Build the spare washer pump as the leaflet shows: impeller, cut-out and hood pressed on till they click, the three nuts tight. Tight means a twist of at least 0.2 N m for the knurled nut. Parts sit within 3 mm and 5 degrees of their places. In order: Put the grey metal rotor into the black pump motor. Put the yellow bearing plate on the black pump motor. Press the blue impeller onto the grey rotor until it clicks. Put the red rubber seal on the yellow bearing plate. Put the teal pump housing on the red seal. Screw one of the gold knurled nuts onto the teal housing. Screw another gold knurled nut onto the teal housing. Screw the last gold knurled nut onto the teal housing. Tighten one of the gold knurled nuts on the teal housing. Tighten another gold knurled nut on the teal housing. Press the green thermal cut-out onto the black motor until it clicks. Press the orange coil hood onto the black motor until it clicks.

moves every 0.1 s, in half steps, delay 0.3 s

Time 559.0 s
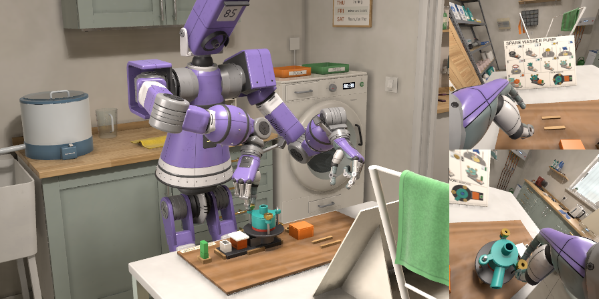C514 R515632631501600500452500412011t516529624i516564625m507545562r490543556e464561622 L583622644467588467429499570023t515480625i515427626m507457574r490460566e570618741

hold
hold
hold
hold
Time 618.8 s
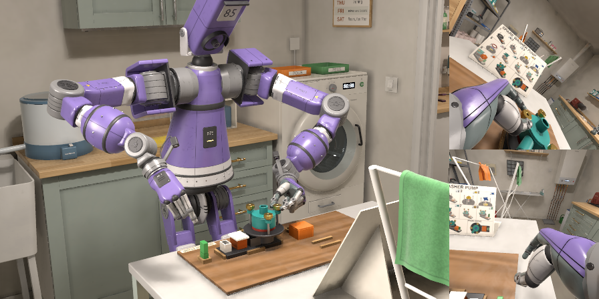C514 R477622583546588512526500403020t515523625i515571626m507543574r490541565e388554638 L536634630436527429426500567008t515470624i515437625m507456567r490460559e592581722

hold
hold
Lm500499499r500499499
L500500500
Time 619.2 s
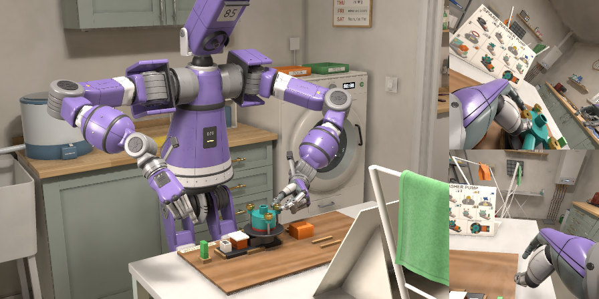C514 R477622583546588512526500403020t515523625i515571626m507543574r490541565e388554638 L536634630422528444442500581008t515470624i515437625m507456564r490459557e594578723

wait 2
L502498497499516502500
L502498494499532502500
L503500492500540500500
L503500492501538498500
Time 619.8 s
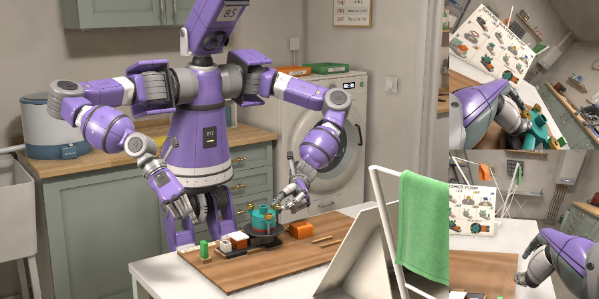C514 R477622583546588512526500403020t515523625i515571626m507543574r490541565e388554638 L536634630422528444442500581009t515470624i515437625m507455563r490457556e594578723

L502500497501524498500
L501500498
L500500500500502500500
hold
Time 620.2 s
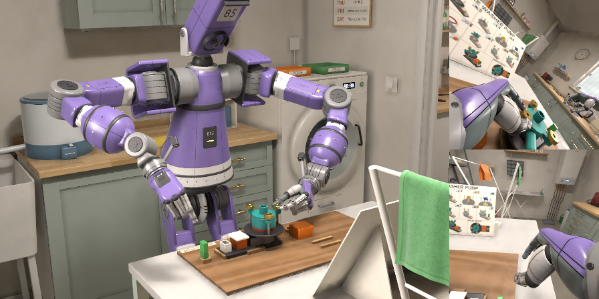C514 R477622583546588512526500403020t515523625i515571626m507543574r490541565e388554638 L536634630411527464462500593009t516470624i515437625m507455563r490457556e594575720

hold
L501500496500516500500
L502500494500532500500e483476451
L502500491500540500500e476480443
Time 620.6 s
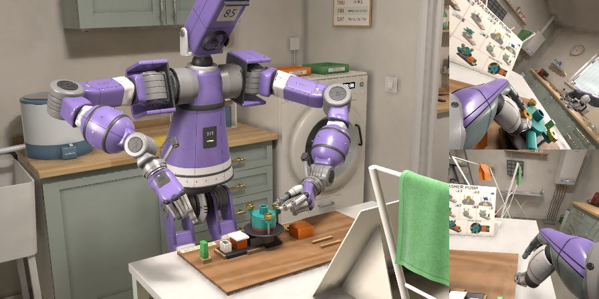C514 R477622583546588512526500403020t515523625i515571626m507543574r490541565e388554638 L536634630410528468466500594009t516470624i515437625m507455563r490457556e593573718

L501500493500538500500e474492449
L501500496500526500500
hold
hold
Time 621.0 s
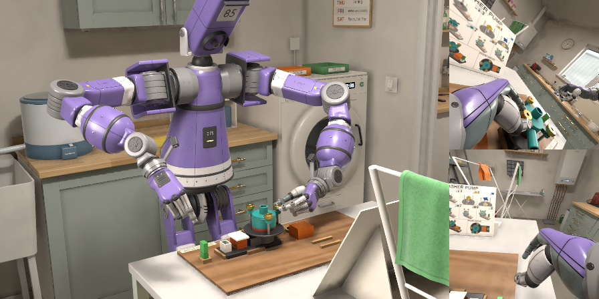C514 R477622583546588512526500403020t515523625i515571626m507543574r490541565e388554638 L536634630406528480479501598009t516470624i515437625m507455563r490457556e591570710

hold
Lt504458477
hold
hold
L500500500500508500500
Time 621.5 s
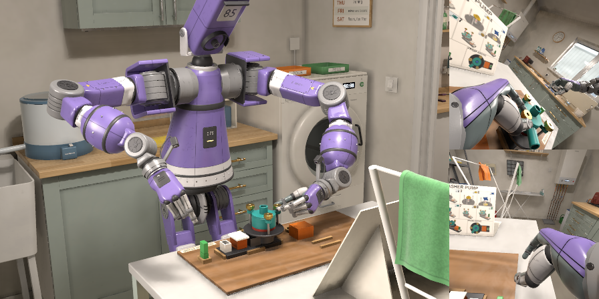C514 R477622583546588512526500403020t515523625i515571626m507543574r490541565e388554638 L536634629404527494494501600009t516470624i515437625m507455563r490457556e588570706

L501500498501512498500e491502488
L500500497501510498500
hold
L500500500
hold
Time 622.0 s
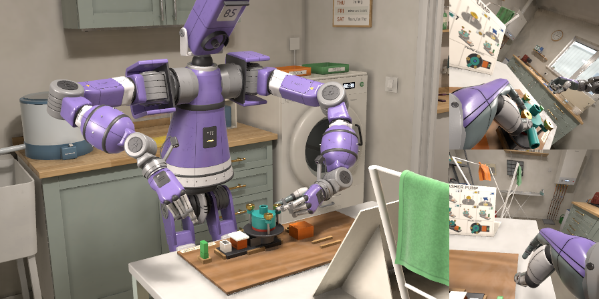C514 R477622583546588512526500403020t515523625i515571626m507543574r490541565e388554638 L536634629404528496496501600009t516469624i515437625m507455563r490457556e587570705

hold
Lt501477492i504523491
Lt501500500i500501500
Lt500501500i500499500
Lt500501500i500498500
Lt500501500i500498500
Lt500502500i500498500
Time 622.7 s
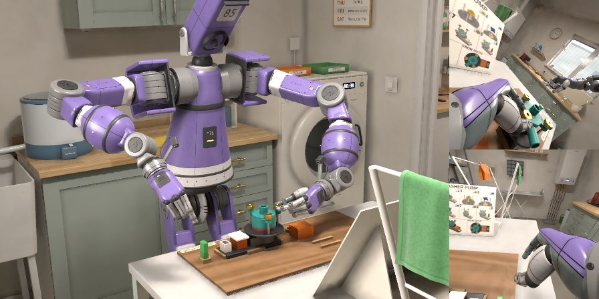C514 R477622583546588512526500403020t515523625i515571626m507543574r490541565e388554638 L536634629404528499499500600010t516471624i515436625m507455563r490457556e587570705

Lt500507499i500493500m500501504r500501504
Lt499505500i500494500m500502507r500502506
Li500497500m499502507r500502508
Li500501500m499501507
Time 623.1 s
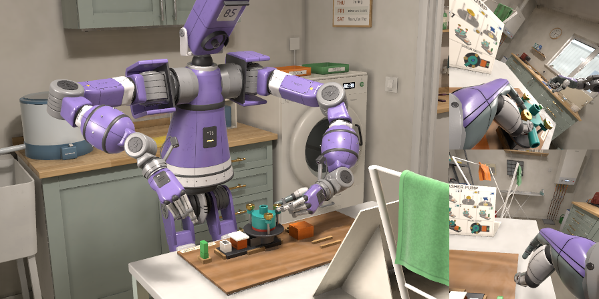C514 R477622583546588512526500403020t515523625i515571626m507543574r490541565e388554638 L536634629404528499499500600014t516473624i515433625m507455563r490457556e587570704

L502500501502492501500t500499500r500500504
L500500503500480503500m500500502r500500502e522514543
L499500507499468502500m500499502
L501500508498464499500r500500501
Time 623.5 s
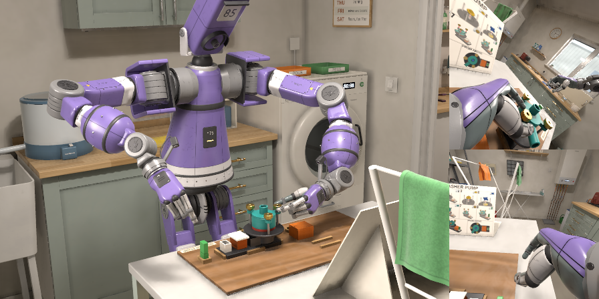C514 R477622583546588512526500403020t515523625i515571626m507543574r490541565e388554638 L536634629404528499499500600020t515478624i515429625m506457572r490460564e587570704

L499498507500464500500
L498500506500466500500
L496500505500466500500
L496500505500466500500
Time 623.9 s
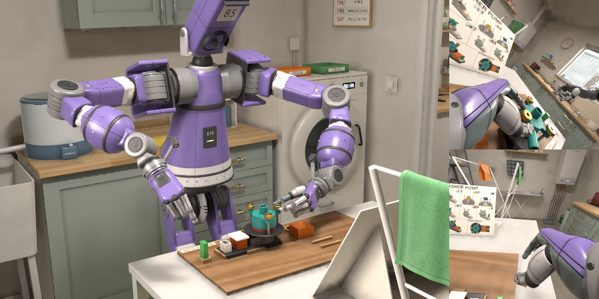C514 R477621583546588512526500403020t515523625i515571626m507543574r490541565e388554638 L537634630406528478477501597019t515477624i515429625m506457574r490460566e592574715

L498500506500468500500e477588581
L499500507499474502500
L499496504497478500500e486532530
L499500502498480499500
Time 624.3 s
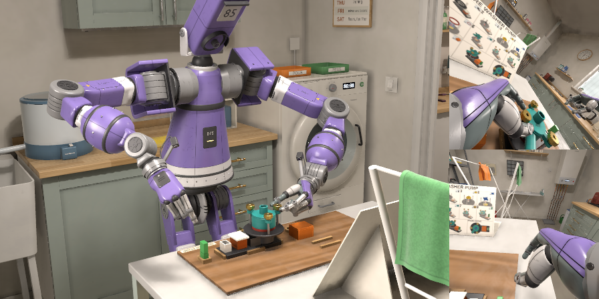C514 R477622583546588512526500403020t515523625i515571626m507543574r490541565e388554638 L536634630414528457455500589019t515477624i515429625m506456574r490459566e593587731

L500502500501486498500
hold
L500500500500498500500
hold
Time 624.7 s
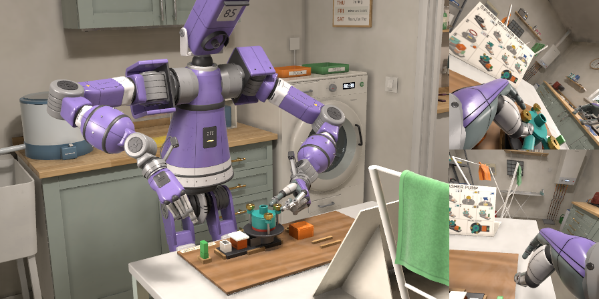C514 R477622583546588512526500403020t515523625i515571626m507543574r490541565e388554638 L536633630421527446444500583019t515477624i515429625m506456574r490459566e590595738

hold
Lt500499500i500502500
Lt500495500i500505500
L498500499i500505500
Lt500496500i500505500
Lt500496500i500505500
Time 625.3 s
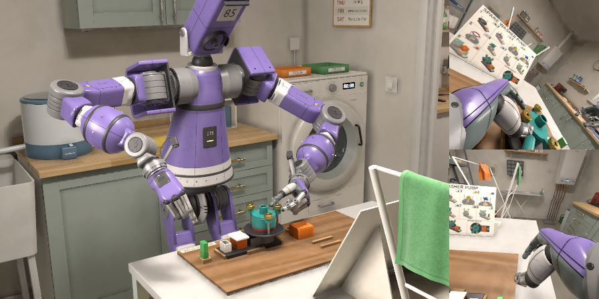C514 R477622583546588512526500403020t515523625i515571626m507543574r490541565e388554638 L536634630422528443441500581019t515477624i515429625m506456574r490459566e590594738

Lt500496500i500506500
Lt500497499i500505499
Lt502480493i504521492m500500498r500500498
Lt504464484i507535482m500500497r500500497
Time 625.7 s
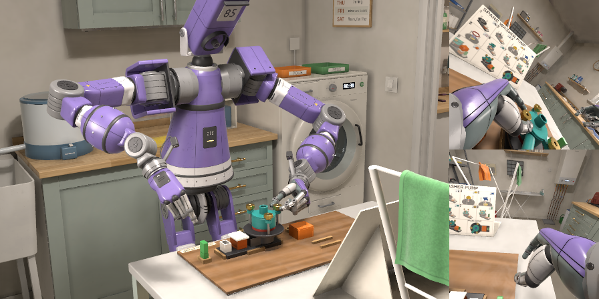C514 R477622583546588512526500403020t515523625i515571626m507543574r490541565e388554638 L536634630422527443441500581012t515472624i515434626m506456574r490459566e590594737

L500500500t505458478i508541476m500500497
Lm500500497r500500497
L500498500499506502500t505458478i508541476m500500497r500500497
L501498498500514500500m500500497
L496500492501518498500m500500497r500500497e474546520
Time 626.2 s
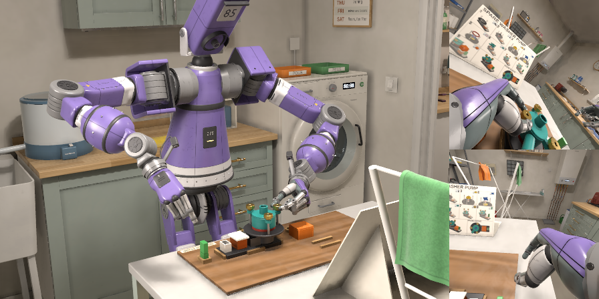C514 R477622583546588512526500403020t515523625i515571626m507543574r490541565e388554638 L536634630422528443441500581008t515470624i516437625m506456572r490459563e590594737

L498500493501520498500e450578534
L502500497500524500500m500500497r500499497e433590534
L505502497500530500500
L504500498499528502500t506458478m500500497r500499498
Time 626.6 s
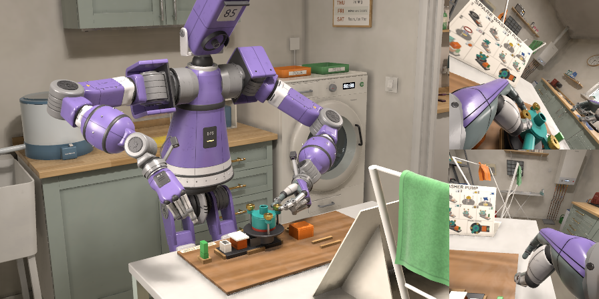C514 R477622583546588512526500403020t515523625i515571626m507543574r490541565e388554638 L536634629418528451449500586008t515470624i515437625m506456568r490459560e588598739

hold
hold
Lm500499498r499499499
L500500503500502500500
